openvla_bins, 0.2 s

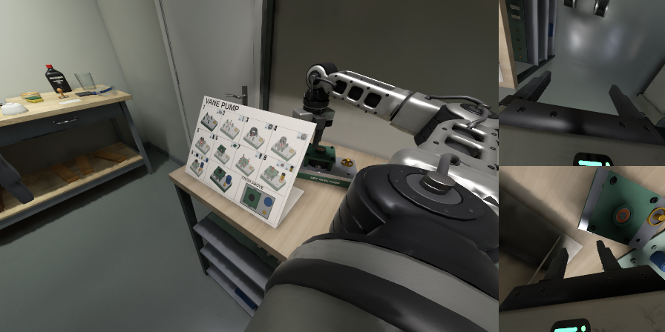R 187 -65 583, 0 81 59, 97 -14 18, 54. L -310 59 172, 0 81 59, -62 46 -64, 110. Base. Head -52 36. Camera 437, 0 -81 -59

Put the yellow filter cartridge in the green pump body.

128 128 128 128 128 128 125 128 128 128 128 128 128 255 82 128 128 128 128
